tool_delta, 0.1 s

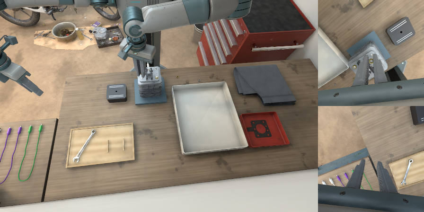R -514 587 355, 0 100 0, 91 0 -41, 33. L -70 592 455, 0 100 0, -94 0 35, 12. Base. Camera 813, 2 90 44, 100 -2 0

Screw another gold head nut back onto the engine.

R501501499 L502501518500501499488 B500500500
